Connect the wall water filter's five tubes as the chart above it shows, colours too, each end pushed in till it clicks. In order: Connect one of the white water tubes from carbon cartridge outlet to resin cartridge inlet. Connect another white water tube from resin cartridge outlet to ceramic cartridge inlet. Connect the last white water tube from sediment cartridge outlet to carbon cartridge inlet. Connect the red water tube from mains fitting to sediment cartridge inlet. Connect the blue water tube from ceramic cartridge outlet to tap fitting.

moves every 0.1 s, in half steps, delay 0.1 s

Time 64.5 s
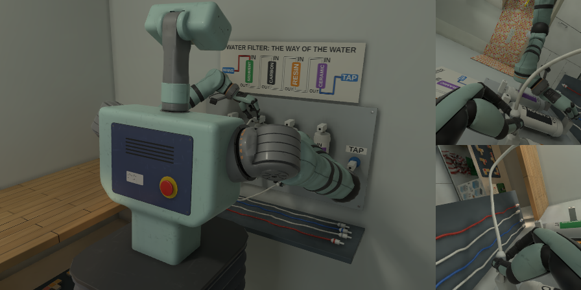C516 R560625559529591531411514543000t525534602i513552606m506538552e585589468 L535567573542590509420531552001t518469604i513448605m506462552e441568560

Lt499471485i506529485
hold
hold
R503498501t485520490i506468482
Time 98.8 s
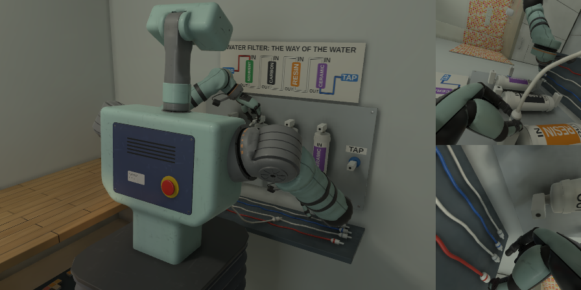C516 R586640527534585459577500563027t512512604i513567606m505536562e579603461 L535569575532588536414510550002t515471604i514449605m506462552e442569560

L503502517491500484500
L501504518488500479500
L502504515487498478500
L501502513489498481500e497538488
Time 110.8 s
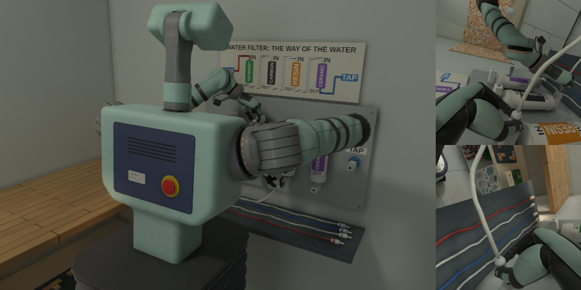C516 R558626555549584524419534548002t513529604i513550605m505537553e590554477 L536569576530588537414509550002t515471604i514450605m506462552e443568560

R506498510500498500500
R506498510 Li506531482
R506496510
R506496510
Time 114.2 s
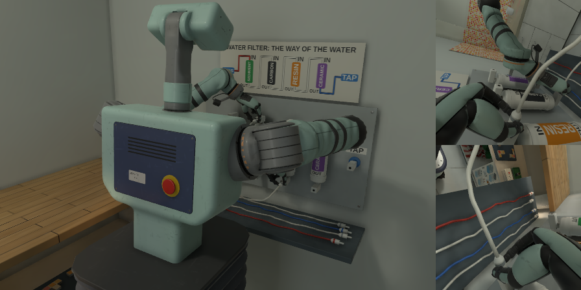C516 R561626560549584525418534547007t516526604i513552605m505538552e588555478 L535569575530588537414509550006t515473605i513447605m506462552e443569560

R498494497t500494500i500505500m500500501 L497496495t500507500i500495500m500500502
R494486490t498492500i500509500m500498503e499486503 L490488490t499509500i500491500m500501505
R490476478502502499500t497494500m500500506e506478494 L479480484500498500500t499506500i500494500m500501507
R493472465503510501500t497497500i500504500m500501506 L464480482500492500500t499503500i500498500m500501506
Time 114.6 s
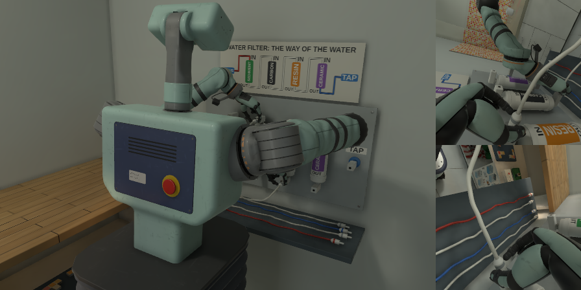C516 R560625559549583525419534547015t516520604i513558605m506537554e588554478 L534568574530588537414509550015t514480605i513441606m506463555e442568560

R502474452504518500500m500500505 L451488482501484502500t499500500i499501500m499500505
R519484438506526499500t498500500m500500504 L436504489501474502500
R535492429507532500500m500499503 L425518495501468502500m500500502
R548502424508532502500 L418534501499468503500
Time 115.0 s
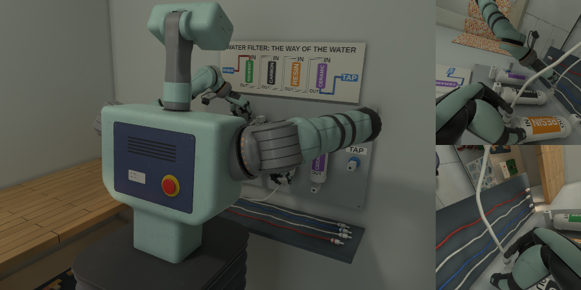C516 R563620547553582521427532561018t513518604i513560605m506537560e594548471 L522567572524588542407508536016t513481605i513440606m505464561e431567561

R558510420507530500500 L412546507499468503500e417526484
R561514421505530501500m500500501 L413554509500470504500e418530478
R563516424505530501500 L415558512500470504500e419528473
R563520433506530499500 L422564517499470503500
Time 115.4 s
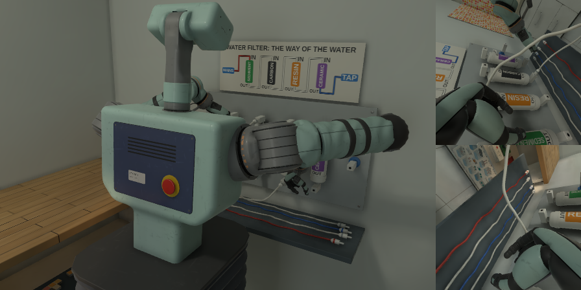C516 R577624528556582511445526580017t513518604i513560605m506537562e604550450 L500580574510588547401506511016t513481605i512440606m506464562e408574556

R561520442506532499500 L429570521499468503500
R559522450507534500500 L437576523500466504500
R558524460509534499500 L446580527502466503500
R553528472509534499500 L457586530502466503500e481552467
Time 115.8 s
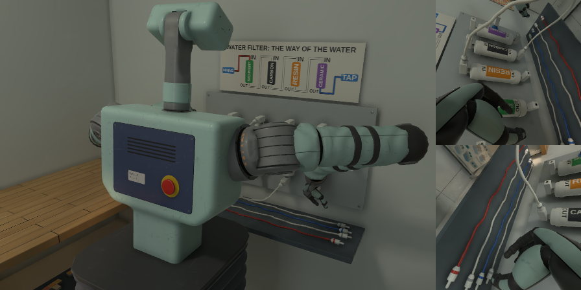C516 R591629517558582502467521592017t513518604i513560605m506537562e607554438 L486597580497588548401504486016t513481605i512440606m506464562e395581548

R548528484509534499500 L467590531500464504500
R543526494509534499500 L479590531500464504500
R538524499509536499500 L485586530502464503500
R532522500509536499500 L490580527504464502500
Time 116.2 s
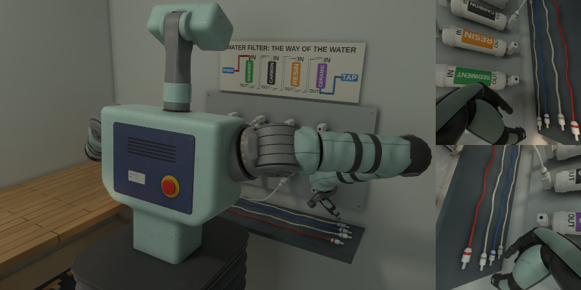C516 R600635514557582493490515598017t513518604i513560605m506537562e607558437 L481614586484588545407502463016t513481605i512440606m506464562e395590544

R526520501509534499500e495520519 L494572522504464502500
R521518504509534499500e494522522 L498564517502464503500
R516516507510536501500 L502558515502464503500
R511516507510536501500 L506552515502464503500
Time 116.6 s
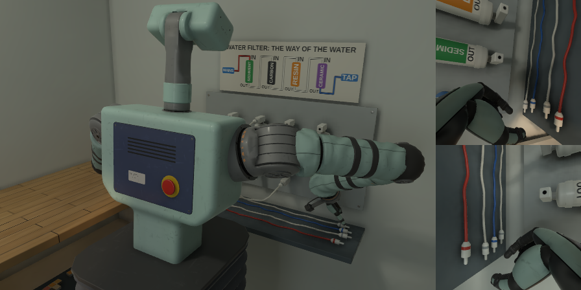C516 R606641515552583482520508598017t513518604i513560605m506537562e606565441 L479632592469587539423501436016t513481605i512440606m506464562e404603539

R509514511509534499500 L511548515501466502500
R509516516509534499500 L512544516501466502500
R510520522509534499500 L514544520502466503500
R513528527506526499500 L518546524502474503500
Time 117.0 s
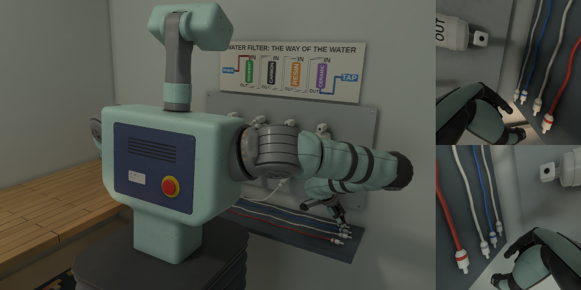C516 R608644518547585476543502590017t513518604i513560605m506537562e604570445 L480642595459586531440500420016t513481605i512440606m506464562e413609537

R517532529504516500500 L522544529503484501500
R515526526 L519536528502492499500
R509520520 L515524521
R506510510 L508510509
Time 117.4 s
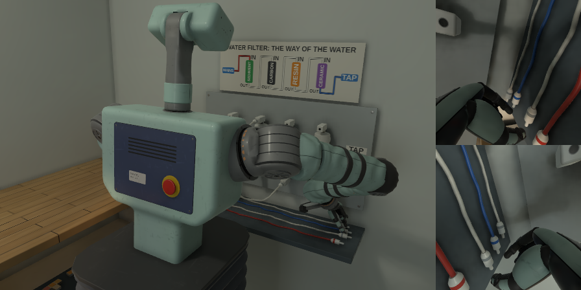C516 R612652525544585473552500585017t513518604i513560605m506537562e599577453 L485652601455585527449500414016t513481605i512440606m506464562e425610538

R501500502
hold
L499496498
R499498498 L500498500
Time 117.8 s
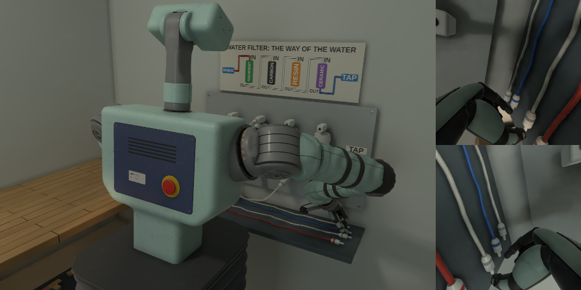C516 R612652525544585473552500586017t513518604i513560605m506537562e599578454 L485652602455585527449500414016t513481605i512440606m506464562e425610538

R499506498500496500500e497500506 L500508500
R496516498500494500500e496504505 L499520498
R496520498500494500500e494510506 L501524497
R498522497500496500500 L499522498
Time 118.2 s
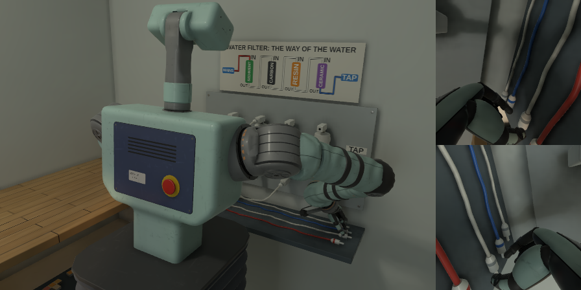C516 R612655525545585474549500587017t513518604i513560605m506537562e598578454 L485656602455585527449500414016t513481605i512440606m506464562e426610537

R499516498 L500516500
R499512498 L499512498
L499506498
L499500498
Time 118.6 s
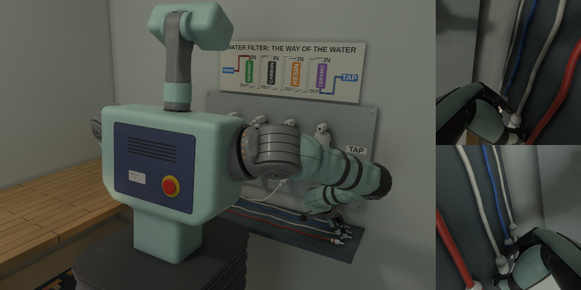C516 R612659525546585475548500588017t513518604i513560605m506537562e597580454 L485659602455585527449500414016t512481605i512440606m506464562e427611537

hold
hold
L498496497
hold
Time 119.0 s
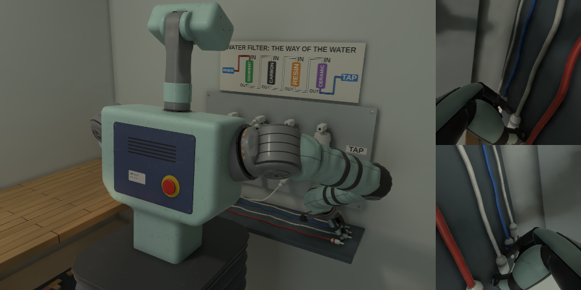C516 R612659525545585475548500588017t513518604i513560605m506537562e597580454 L485659602455585527449500414016t512481605i512440606m506464562e427611537

hold
L497496499
hold
L499496498
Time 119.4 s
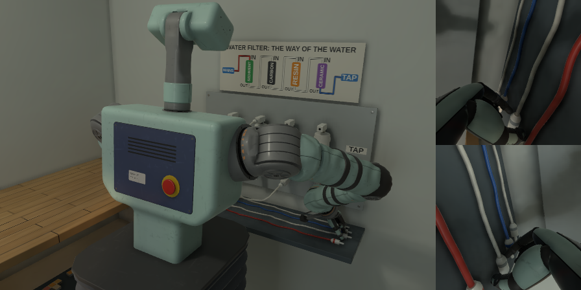C516 R612659525545585475548500588017t513518604i513560605m506537562e597580454 L485659602455585527449500414016t513481605i512440606m506464562e426611537

hold
Rt500502500i500499500 Lt500496500i500504500
Rt500505500i500497500 Lt500494500i500506500
Li500506500
Rt500504500i500497500 Lt500495500i501507500
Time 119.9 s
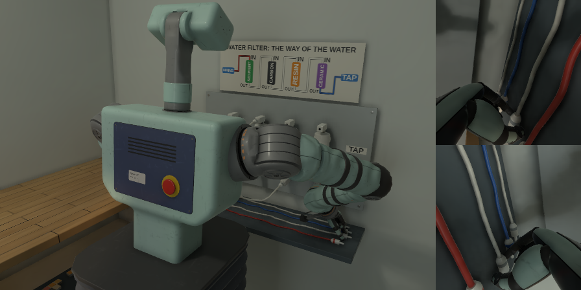C516 R612659525545585475548500588014t513521604i513559605m506537562e597580454 L485659602455585527449500414010t513477605i512444606m506464562e426611537

Rt500504500i500497500 Lt500495500i501506500
Ri500497500 Lt500495500i501506500
Rt500503500i500497500 Lt500494498i501507498
Rt500504500i500497500 Lt502483494i503517493m500500498
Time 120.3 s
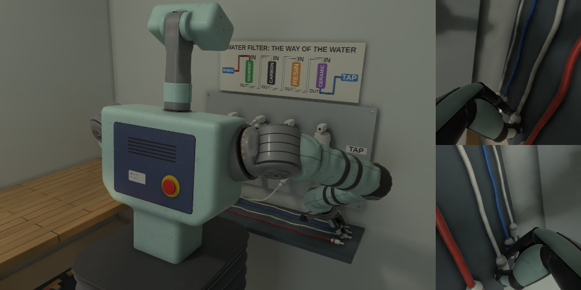C516 R612659525545585475548500588008t513526604i513555605m506537562e597580454 L485659602455585527449500414005t513474605i513449606m506464562e426611537

R498498501i500497500 Lt503473488i505527486m500500497
Rt500504500i500497500 Lt504470485i506528484
Rt500500499i499500500 Lt504469485i505529484m500500497
Rt501511497i501490497m500500499 Lt504470485m500500497
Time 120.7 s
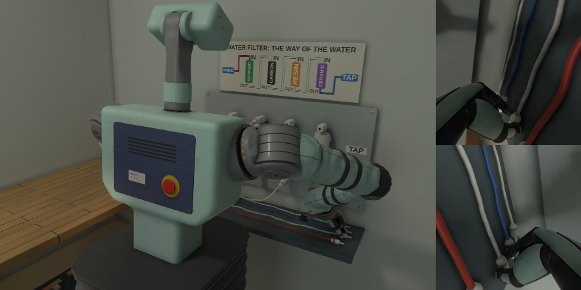C516 R612659525545585475548500588005t513528605i513554605m506537562e597581455 L485659602455585527449500414002t513472604i513451605m506464559e426611537

Rt503521491i504479491m500500497
Rt504528486i506473486 Lm500500497
Rm500500497
Ri500474487m500500497
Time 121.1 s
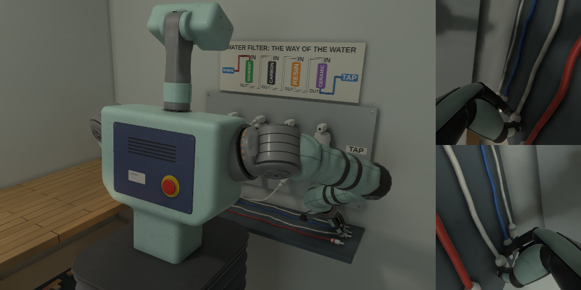C516 R612659525546585475548500588001t511531603i517552605m506537560e597580455 L485659602455585527449500414002t513472604i514450605m506464556e426611537

Rt507526487 Lm500500498
Ri505475488m500500497
hold
Lm500499499
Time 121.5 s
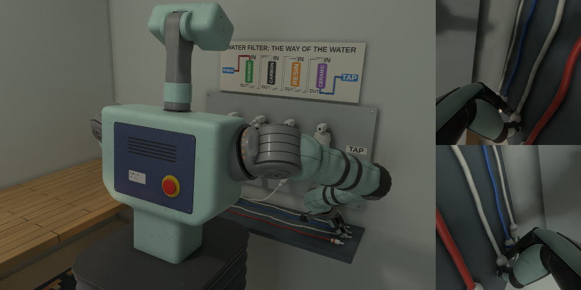C516 R612659525545585475548500588002t513530603i513552605m506537556e597581455 L485659602455585527449500414002t513472604i514450605m506464554e426611537

Rt504526487i505474487m500500498
R499496498
R498494497
Rm500501498
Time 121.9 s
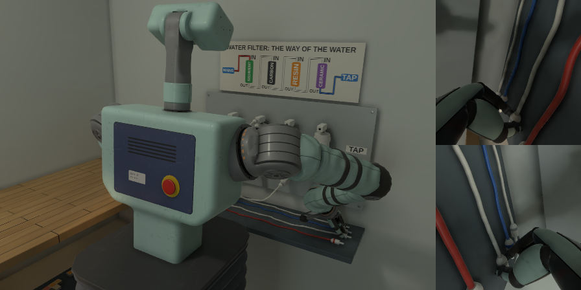C516 R612659525545585475548500588002t513530603i513552605m506537554e597581455 L485659602455585527449500414003t513472604i514450605m506463553e426611537

hold
hold
R496482498 L498482497
R495466496 L496466493
R494450490 L493450488
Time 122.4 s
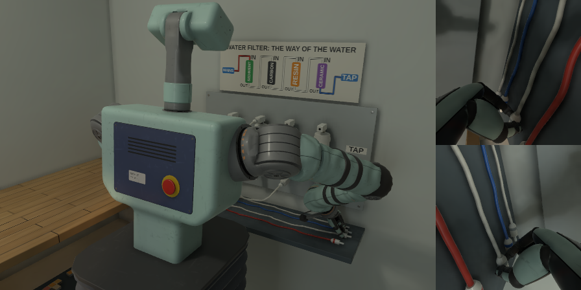C516 R611657525545585475548500588002t513530603i514552605m506538553e598579453 L485657601455585527449500414003t513472604i514450605m506463553e425611537

R488436479 L488438479e482496501
R475430461 L477434460e471504494
R464432442 L466440441
R455450427e521468456 L455460427
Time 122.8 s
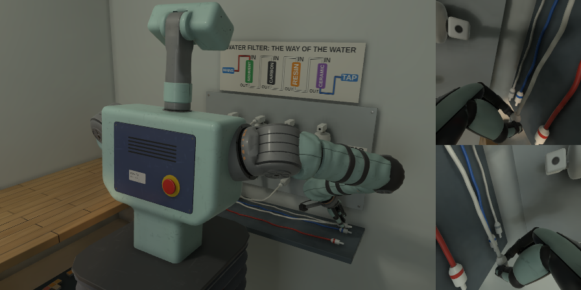C516 R608644519546586475548500588002t513530603i514552605m506538553e603571445 L482645595456586527448501414003t513472604i514450605m506463553e418613534

R447470417e514478457 L451482415
R445478416497500499500e509490460 L456492408499500503500
R445476425498496501500e507492461 L465490407499504503500
R452468449500484500500e509480464 L483482419498516501500
